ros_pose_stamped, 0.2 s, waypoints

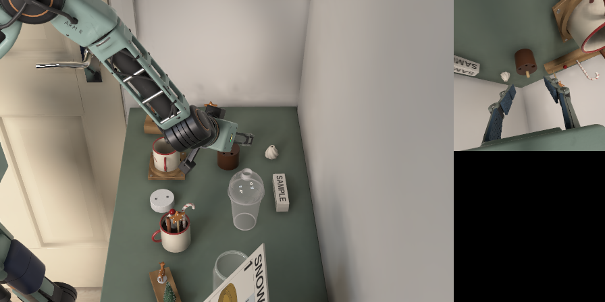R 555 312 951, 22 71 -67, -95 30 0, 74. Camera 632 -671 1842, -6 72 -69, 100 9 1
pose: {position: {x: 0.5548, y: 0.3116, z: 0.9508}, orientation: {x: -0.538, y: 0.737, z: 0.243, w: 0.329}}
gripper: {position: 0.0741}

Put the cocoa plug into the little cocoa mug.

pose: {position: {x: 0.5544, y: 0.3106, z: 0.9551}, orientation: {x: -0.594, y: 0.723, z: 0.221, w: 0.275}}
